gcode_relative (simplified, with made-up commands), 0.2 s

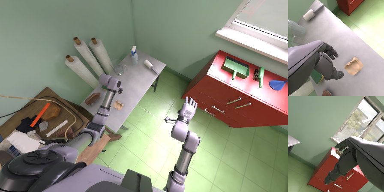R 466 -183 245, 53 -12 -84, 81 -22 55, 96, tips 15 -12 123, 26 105 124, 5 106 125, -16 106 122, -40 102 103. L 437 344 110, -44 17 -88, -82 32 47, 50, tips 15 -14 125, 23 -79 125, 5 -79 125, -14 -79 122, -35 -80 110. Base. Camera 213 18 883, 34 11 -93, 32 -95 0

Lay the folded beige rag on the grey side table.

M2
